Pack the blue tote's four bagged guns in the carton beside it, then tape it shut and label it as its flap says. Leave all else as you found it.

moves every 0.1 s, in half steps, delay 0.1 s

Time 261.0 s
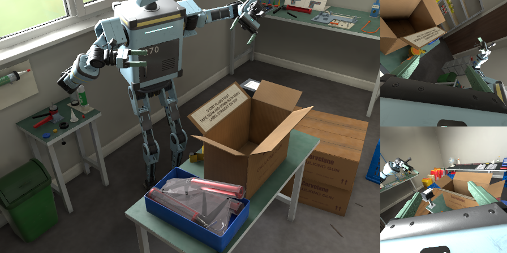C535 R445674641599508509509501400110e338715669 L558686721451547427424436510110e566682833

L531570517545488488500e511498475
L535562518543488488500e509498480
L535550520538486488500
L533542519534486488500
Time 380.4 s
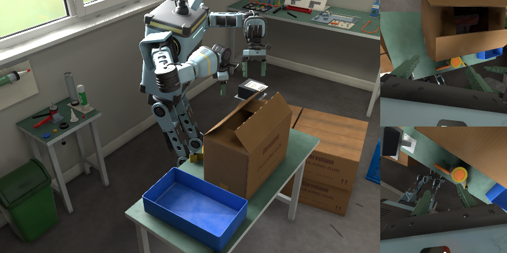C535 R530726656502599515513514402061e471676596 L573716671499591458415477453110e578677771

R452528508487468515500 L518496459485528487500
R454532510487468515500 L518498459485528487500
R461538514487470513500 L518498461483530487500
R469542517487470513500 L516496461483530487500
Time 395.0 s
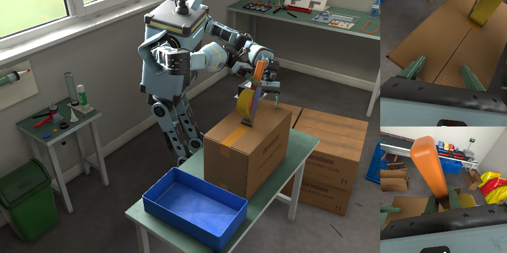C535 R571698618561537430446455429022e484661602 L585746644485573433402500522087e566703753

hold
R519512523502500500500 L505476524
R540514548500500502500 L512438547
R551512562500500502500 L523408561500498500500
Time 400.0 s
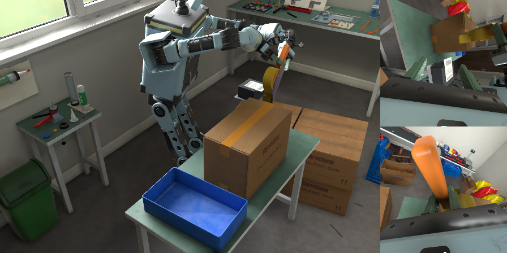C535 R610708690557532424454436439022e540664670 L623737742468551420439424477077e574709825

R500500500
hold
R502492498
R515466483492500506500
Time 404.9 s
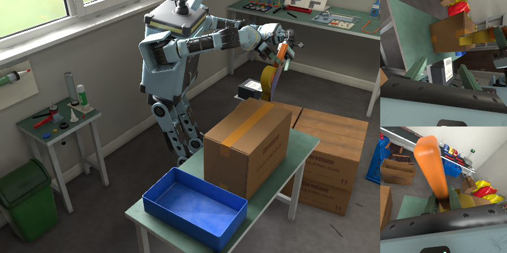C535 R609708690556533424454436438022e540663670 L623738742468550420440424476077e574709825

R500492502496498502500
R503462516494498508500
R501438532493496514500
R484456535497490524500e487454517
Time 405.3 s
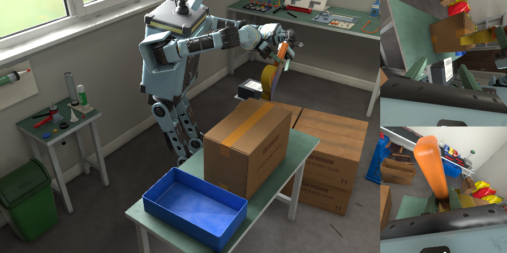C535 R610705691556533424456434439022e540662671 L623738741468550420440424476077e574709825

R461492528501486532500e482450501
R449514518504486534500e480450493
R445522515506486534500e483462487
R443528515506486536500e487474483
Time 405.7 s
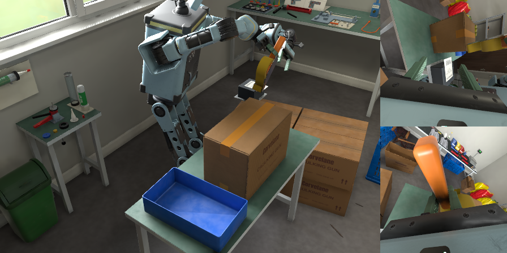C535 R603701698555545429476428435022e536652672 L623737742468550420439424476077e574709825

R443528517506486536500e485472487
R443528517506486534500e487478483
R441528515506486534500e493492478
R438530509506488536500e499506472
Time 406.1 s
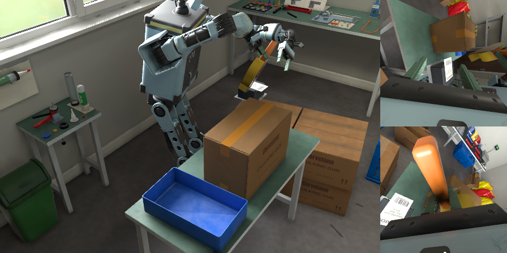C535 R591707701548562438501429430022e533646669 L623738742468550420440424476077e574709825

R440530505506488536500e499508470
R440534503506486536500e499510470
R440536501506486536500e499512468
R438538495506486536500
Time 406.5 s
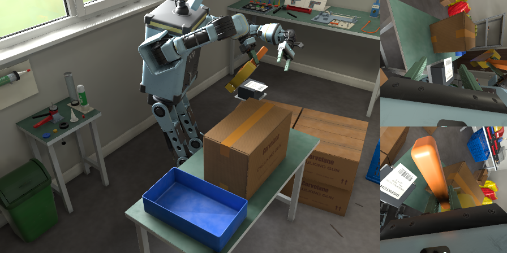C535 R577714703536576446526436427022e533648662 L623738742468550420440424476077e574709825

R435542489506486536500
R435544481506486534500
R435548475506486534500
R434552467506486534500
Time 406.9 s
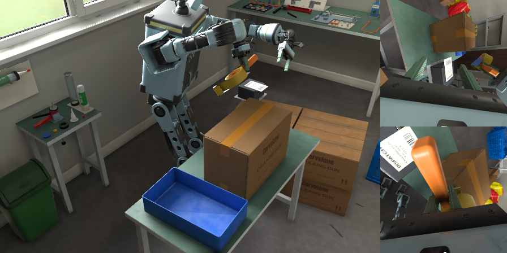C535 R564724700521586454549450428022e533653654 L623738742468550420440424476077e574709825

R434556459504488536500 L498502498500500502460
R432558455504488536500 L488514491497504512460
R432560453506486536500 L473526481491506524460
R434564451506486534500 L469532475489506533500
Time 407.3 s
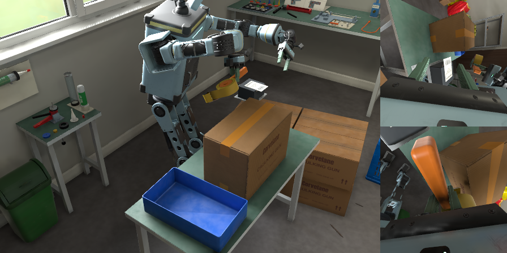C535 R549736692503592460566469432022e531661642 L622739741465548420442422478059e574710823

R436568451503488532500e482544451 L469532475489508533500
R440574453503490530500e484546459 L469532477489508533500
R448580454503490526500e484550465 L469532477491508532500
R458586460501492520500e487556473 L469534477491508532500
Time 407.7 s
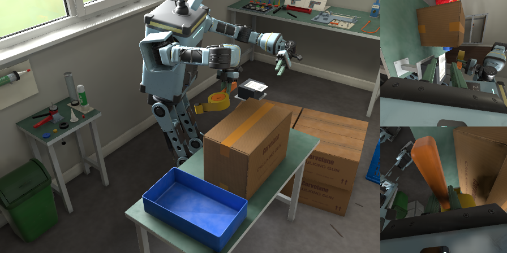C535 R535751681485592465578489438022e526672631 L615745736451532419462408487033e574716815

R468590463499494514500e491556482 L471530477489508531500
R476596465498498510500e493558488 L471532477489508533500
R483598469e494558492 L469532475491508532500
R489598472e496556500 L467524469493506524500
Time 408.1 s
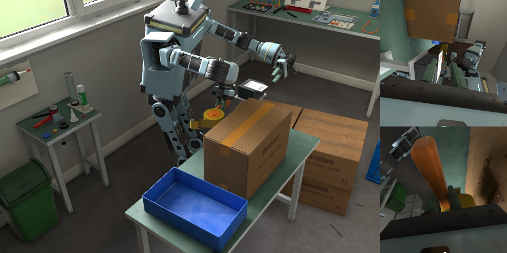C535 R528772673476591466581500442022e524685626 L609753731441513420485401495033e573722802

R491600474e496558504 L464520466495504518500
R491600476e488574503 L466514464497502512500
R493600478e480582501 L468506461
R495598486e484578511 L470504461
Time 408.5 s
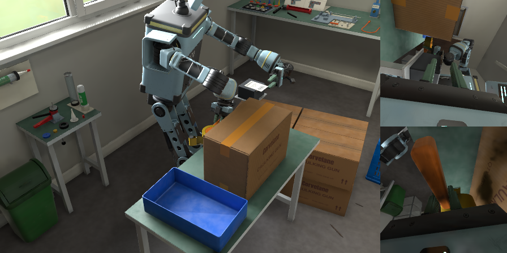C535 R525794667476591466581500442022e521699625 L601757724437500422500400500033e570727794

R500592494e481578517 L472502465500500500467
R500574500e485564519 L481502479
R498554498498500500533
R502526500
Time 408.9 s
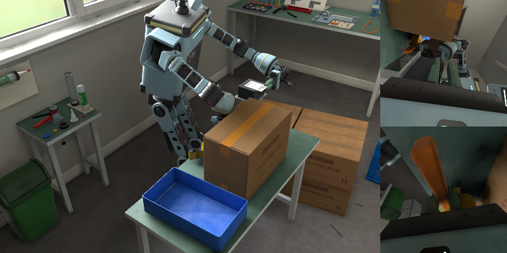C535 R525815665475591466581500441022e517715628 L596757717437500422500400500011e568730796

R502506502
hold
hold
hold
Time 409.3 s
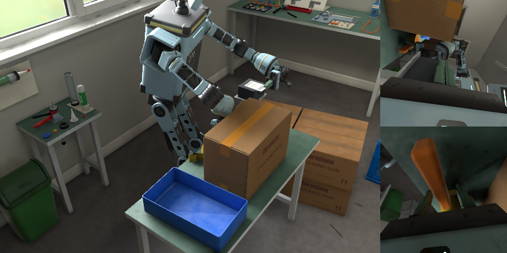C535 R525818666476591466581500442055e517718629 L595757716437499422501400500000e568730796

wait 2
R508454510 L514498493
R515410519 L525490483
R517390519502502500500 L539474472500496498500
R513396515502506500460 L536462466500496498500
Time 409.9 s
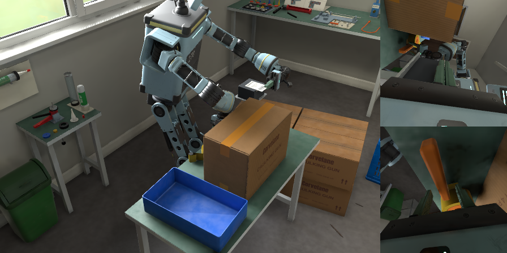C535 R526809668476591466581499442055e518713627 L597756715437499422501400500000e569728792

R509414512504510496460 L523458469500490498500
R504434508504512496460e495458480 L509458474500484500500
R502444504504514496460e491464478 L503462480500482500500
R504444502506516494500e487466475 L501458476500480500500
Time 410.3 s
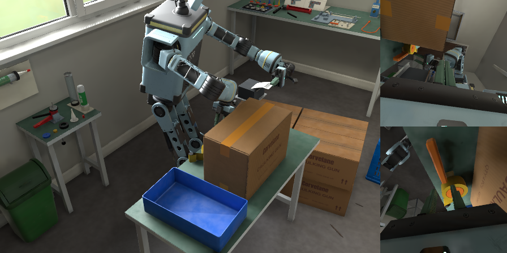C535 R528790670476592470577499436025e518702623 L603748708443500418500400500000e571725791

R502438496508522492500e474464465 L498452466500474500500
R500432494510528490500e462462458 L492442460500466500500
R500430494511532487500e454462456 L486442459500464500500
R500436492513534487500e450466456 L482460459500462502500
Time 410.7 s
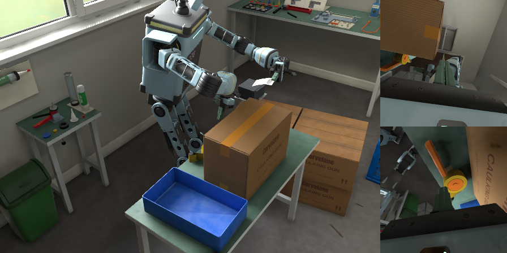C535 R529776670478595478566498425000e513694615 L602737701459501409499400500000e569728804

R502438490513534487500 L478470457498462500500
R502438490511534487500 L474478457498462500500
R501440488511532487500 L472486455498462500500
R503442486511532487500 L470490455500462500500
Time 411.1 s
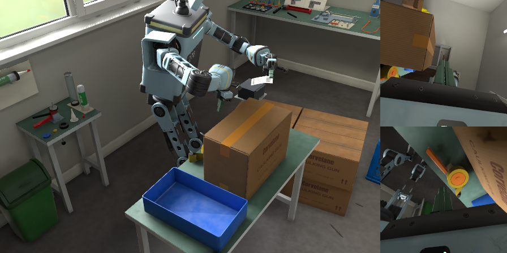C535 R529763668484598492544500410000e501687607 L597730692486500401500400500000e566731813

R507448484511532487500 L466496458500462500500
R509452480511532487500 L466496460498464500500e537440486
R511456475511532487500 L466500460498464500500e536444464
R515458471511534485500 L468502459500462500500
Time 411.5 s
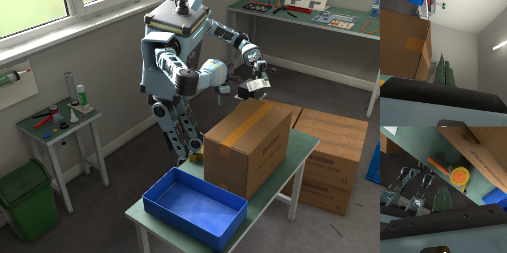C535 R530751664494600504522505403000e488683600 L590729683513500401500400500000e571724813

R519462467513534485500 L466506460500460500500
R520464461513532487500 L466502462500460500500
R524470457511532487500 L464502462500462500500
R526474455511534485500 L464504462502462500500
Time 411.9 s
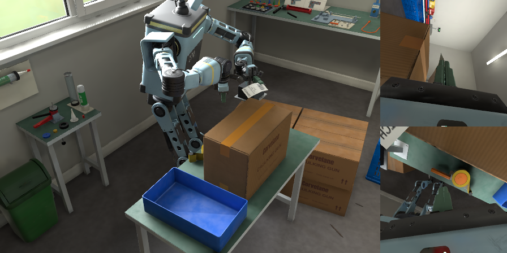C535 R534742657506599513498513401000e474681597 L582729674541499409500400501000e574720799

R528476453511534485500 L464504462500462500500e470534403
R528476451511532485500 L462502462500462500500
R530478449511532487500 L462504464500460502500
R530478449513534487500 L462508464500462502500
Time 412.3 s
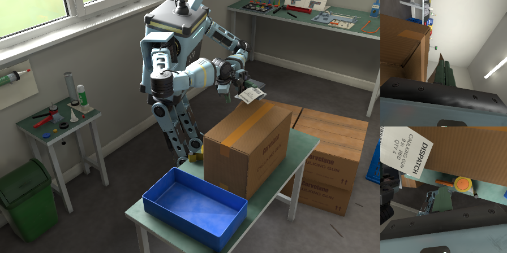C535 R540737647520596518475523406000e463682595 L574730665564500423500400500000e568728779

R530480449513534485500 L466524464500470500500
R530480449511532485500 L472542467500480500500
R530478447511532485500 L481556471500490500500
R530478451511532487500 L487558475e469512473
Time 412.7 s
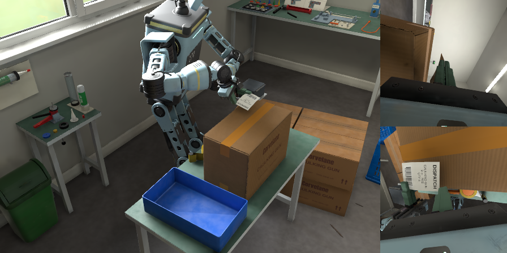C535 R546732636535592520456535417000e455682595 L566735657579500439500400500000e554734761

R519486467508522492500 L493538484
hold
L500502500
hold
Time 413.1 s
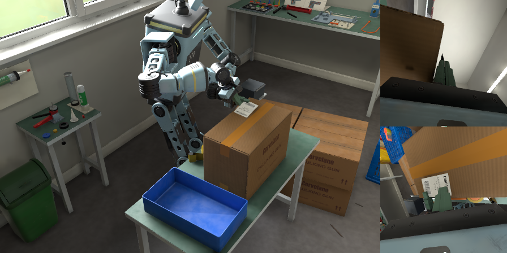C535 R550729628544588519446543428000e452682596 L565743654580500440500400500000e550736758

hold
hold
R500502500
hold
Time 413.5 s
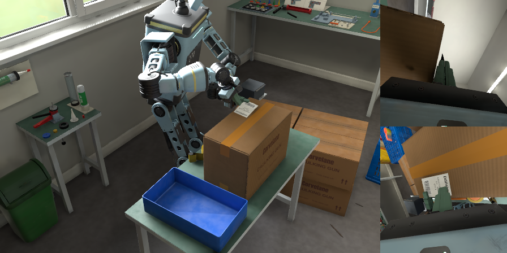C535 R550729629544588519446543427000e452682596 L565743654580500440500400500000e550736758

hold
hold
R515534523
R528566545e548504498
R524570539
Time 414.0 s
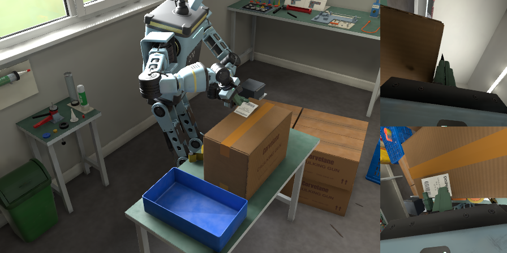C535 R551732630544588519446543427000e454683595 L564743654580500440500400500000e550736758

R513552517
R502544506
R500538502 L498500500
R500522500
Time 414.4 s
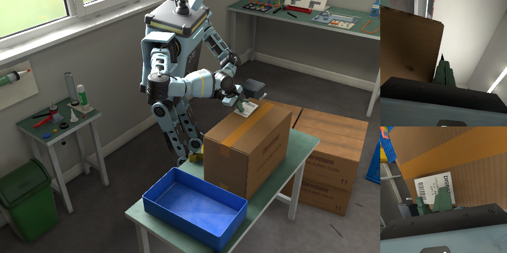C535 R555745636544588519446542427000e460685595 L565743654580500440500400500000e550736758

R500516500
hold
hold
L502496502498500500515
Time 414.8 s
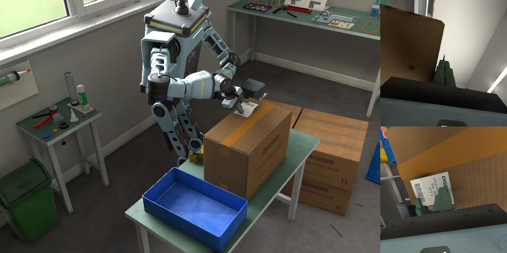C535 R555746636545587519446543427000e460685595 L564743654580500440500400500000e550736758

L504492504
L515496517
L526502535502498502500
L536500548506498506500
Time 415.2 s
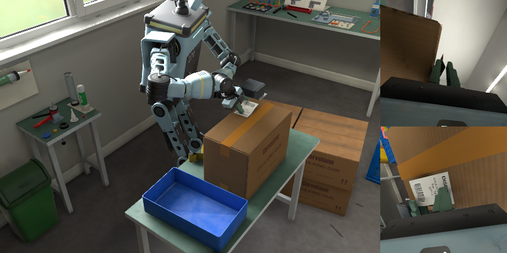C535 R555746636545587519447543427000e460685595 L565742655580500440500400501014e551736759

L540500552511500512500e538490552
L542498552515500519500
L540496550517500523500
L540500548519500525500
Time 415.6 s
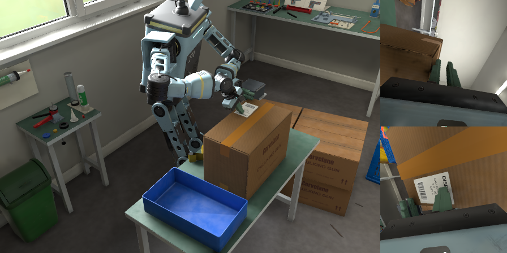C535 R555746636544588519446543427000e460685595 L573742666580511441509401493015e559735770

L536506544519500525500
R502510502 L523532531517500523500
R504506506 L511556512513500519500e501504512
R517506521 L498558492509500512500e492508492
